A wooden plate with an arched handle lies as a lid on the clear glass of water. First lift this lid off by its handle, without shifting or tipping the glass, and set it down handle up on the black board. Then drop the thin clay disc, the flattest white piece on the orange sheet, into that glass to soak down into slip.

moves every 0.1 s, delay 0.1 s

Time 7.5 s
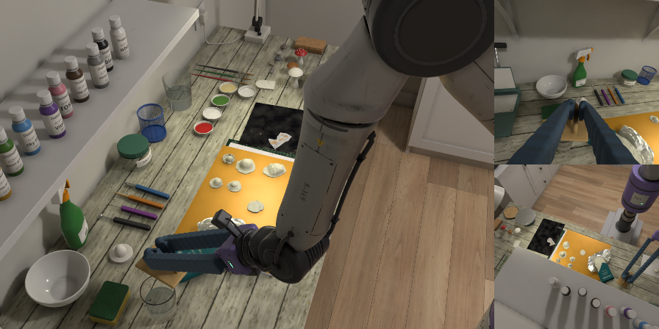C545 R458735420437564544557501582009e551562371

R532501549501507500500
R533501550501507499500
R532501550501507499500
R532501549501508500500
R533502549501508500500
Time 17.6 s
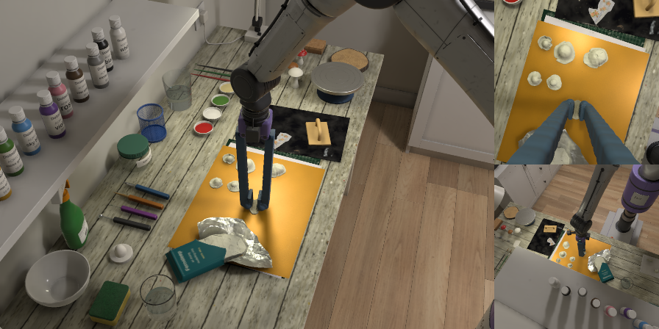C545 R510777489500600500599500484011e560586446

hold
hold
hold
R502505499
hold
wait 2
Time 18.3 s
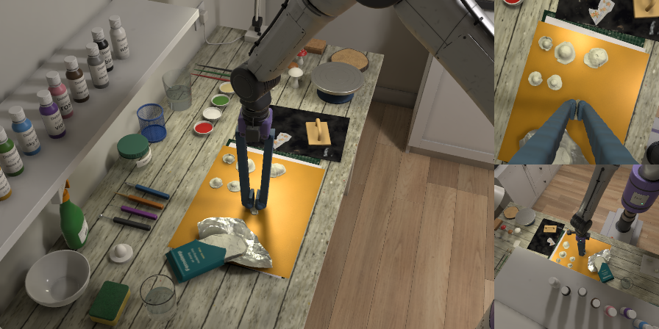C545 R509777489500600500599500484002e560585446

hold
hold
hold
hold
hold
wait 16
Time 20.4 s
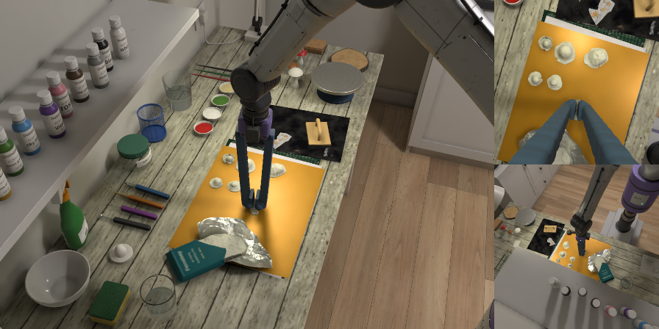C545 R509777489500600500599500484002e560585446

hold
hold
hold
hold
hold
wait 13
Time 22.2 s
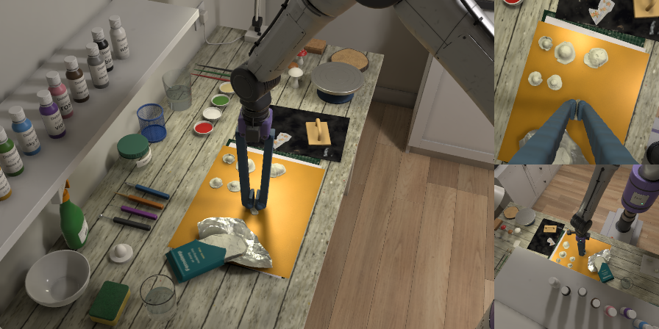C545 R509777489500600500599500484002e560585446

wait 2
R502502499
R502500499
R502498499
R502496499
R501490500
R500485500
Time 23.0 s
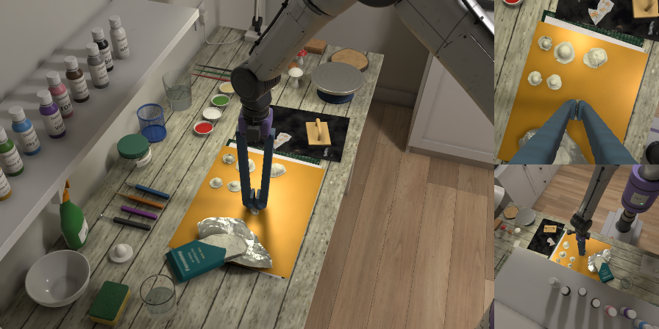C545 R510776489500600500599500484001e560585445

R501481499
R501482499
R500487500
hold
hold
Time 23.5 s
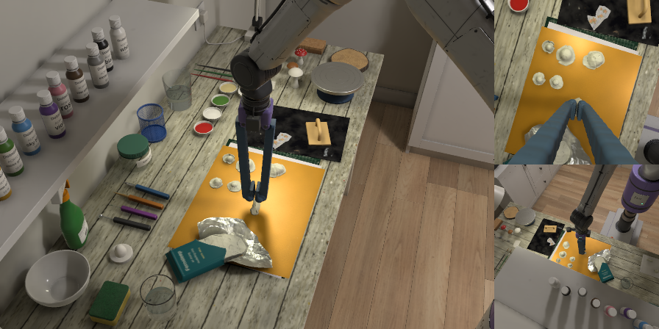C545 R510769489500600500599500484001e563580443

R501499500500505500540
R501498500500512500540
R501499500500519500540
R501500499500524500525
R501500499500528500500
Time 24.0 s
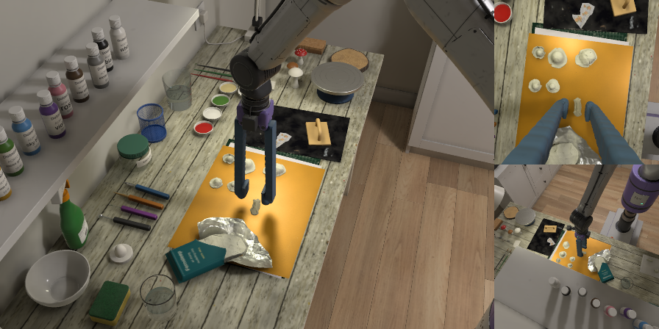C545 R510769489500600500593500463050e563580443

R501500500500530500505
R501501500500530500500
R501501500500530500505
R501500500500530500500
R501500500500530500506
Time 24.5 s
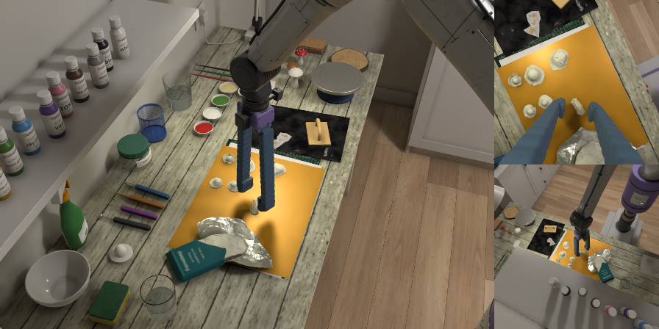C545 R510770489500600500558500419062e562581443

R501500500500530500500
R501500499500530500504
R501500499500529500500
R501500500500525500500
R501499500500520500500
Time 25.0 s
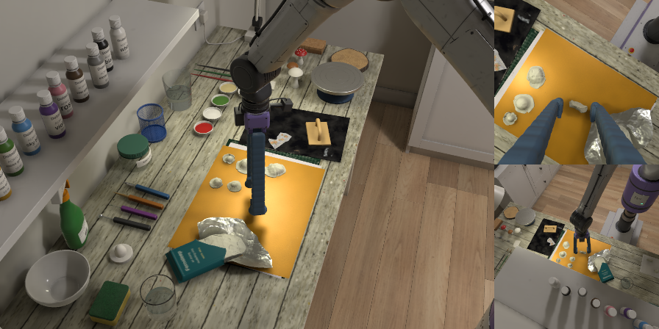C545 R510771489500600500506500400072e562581444

R501499500500514500500
hold
R501498500500501500503
hold
hold
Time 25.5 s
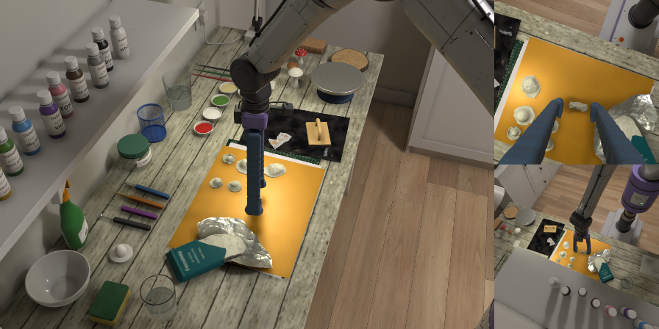C545 R510771489500600500489500401072e562582444

hold
hold
hold
R501504498500500500494
R501510496
R501511497
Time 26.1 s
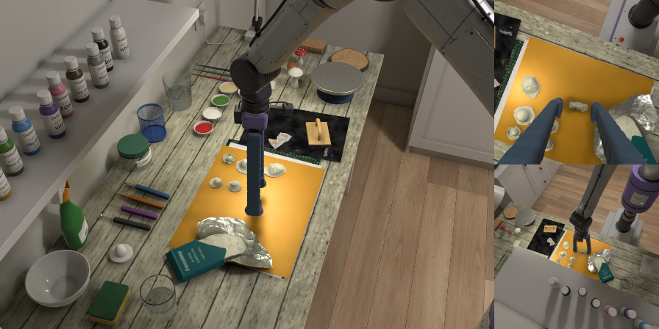C545 R510773488501600500489500401069e561583444

R501508499500500501497
R501504500
R501502500
hold
hold
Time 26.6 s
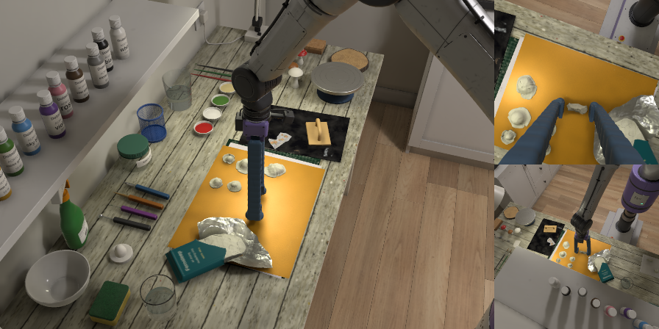C545 R510777488500600499489499401066e560585445

R500498500501500500466
hold
R501499499500500500500
R501499500500500500497
hold
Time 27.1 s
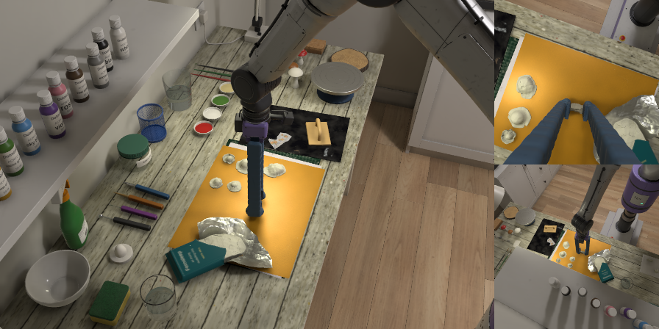C545 R510777488500600500489500401033e560585445

hold
hold
hold
R501500500
R501502500500500500490
hold
